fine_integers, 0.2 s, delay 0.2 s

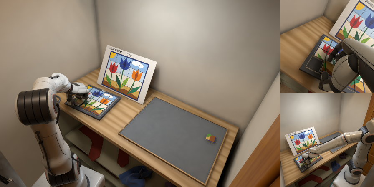R 492 274 36, 2 13 -99, 99 -10 1, 25, tips 24 34 155, 24 96 157, 9 64 89, -14 61 80, -31 59 72. Base. Camera -213 -435 858, 73 28 -62, 39 -92 4
49201,27371,3633,-22694,-20497,-1540,2466,2407,3408,15516,2376,9618,15702,902,6391,8860,-1424,6123,7978,-3116,5929,7227,0,0,0

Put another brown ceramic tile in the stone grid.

49290,27140,2715,-22481,-20473,-1755,959,2375,4096,15307,2480,8928,15454,904,6308,8914,-1443,6161,7949,-3062,5925,7227,-3,-1,0
